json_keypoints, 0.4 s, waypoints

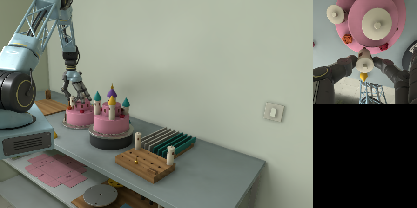R 458 596 190, 2 -2 -100, 58 -81 2, 26, tips 0 -26 175, 30 105 172, 0 23 177, -30 95 176. Base. Camera -15 -955 658, 56 77 -29, 82 -57 6
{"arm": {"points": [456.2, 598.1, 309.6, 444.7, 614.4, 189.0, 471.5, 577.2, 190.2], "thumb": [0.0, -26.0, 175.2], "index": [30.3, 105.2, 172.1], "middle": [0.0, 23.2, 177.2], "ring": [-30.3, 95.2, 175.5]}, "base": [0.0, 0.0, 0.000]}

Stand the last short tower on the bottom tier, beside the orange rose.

{"arm": {"points": [455.8, 596.5, 305.8, 448.7, 606.9, 185.4, 466.9, 581.8, 186.2], "thumb": [0.0, -11.6, 170.4], "index": [30.3, 108.7, 169.3], "middle": [0.0, 1.3, 169.2], "ring": [-30.3, 95.3, 175.4]}}
